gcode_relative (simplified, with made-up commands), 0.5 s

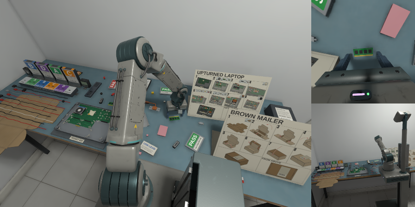R -27 -485 36, 0 0 -100, 92 40 0, 82. Base. Head -74 49. Camera -56 75 772, 18 -64 -75, -96 -27 0

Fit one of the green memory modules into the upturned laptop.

G91 G1 X0.2 Y-0.1 Z-16.1 A0.1 B-0.5 C0.0 S81.9
